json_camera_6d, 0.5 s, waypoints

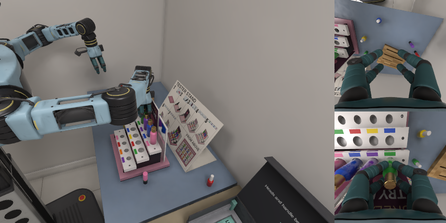R -119 10 923, -7 78 62, -37 -59 71, 5, tips 19 -10 130, 19 11 130, -19 10 130, -19 -11 129. L -372 -237 1009, 6 74 67, -51 -55 66, 30, tips 18 23 131, 19 -23 131, -19 -23 131, -19 23 131. Base. Camera 767, 7 -79 -61
{"right": {"position": [-0.119, 0.010, 0.923], "rotation": [-0.926, 0.177, -0.334, -0.371, -0.595, 0.713], "gripper": 0.005, "thumb": [0.019, -0.010, 0.130], "index": [0.019, 0.011, 0.130], "middle": [-0.019, 0.010, 0.130], "ring": [-0.019, -0.011, 0.129]}, "left": {"position": [-0.372, -0.237, 1.009], "rotation": [-0.858, 0.382, -0.344, -0.510, -0.552, 0.660], "gripper": 0.030, "thumb": [0.018, 0.023, 0.131], "index": [0.019, -0.023, 0.131], "middle": [-0.019, -0.023, 0.131], "ring": [-0.019, 0.023, 0.131]}, "base": [0.000, 0.000, 0.000]}

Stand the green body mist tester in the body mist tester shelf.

{"right": {"position": [-0.119, 0.010, 0.924], "rotation": [-0.926, 0.177, -0.334, -0.371, -0.595, 0.713], "gripper": 0.033, "thumb": [0.018, -0.025, 0.131], "index": [0.019, 0.025, 0.131], "middle": [-0.019, 0.025, 0.131], "ring": [-0.019, -0.026, 0.131]}, "left": {"position": [-0.372, -0.237, 1.009], "rotation": [-0.858, 0.382, -0.343, -0.510, -0.553, 0.659], "gripper": 0.030, "thumb": [0.018, 0.023, 0.131], "index": [0.019, -0.023, 0.131], "middle": [-0.019, -0.024, 0.131], "ring": [-0.019, 0.024, 0.131]}, "base": [0.000, 0.000, 0.000]}
